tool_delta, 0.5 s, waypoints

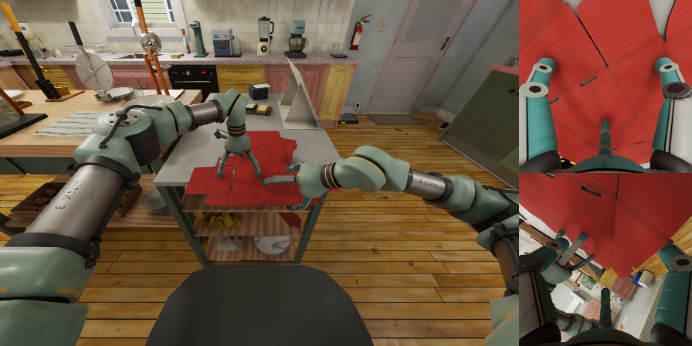R 68 382 366, -62 65 44, -41 20 -89, 117, tips 0 -65 146, 60 36 145, -56 33 146. L -75 431 514, 0 100 0, 0 0 100, 142, tips 0 83 146, 72 -42 146, -72 -42 146. Base. Head 0 42. Camera 1285, 0 67 74, 100 0 0

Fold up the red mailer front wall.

R460428522482525504486t500500500i494493502m500500500 L501499520502501500493t500499501i496504502m501504501 B500500500
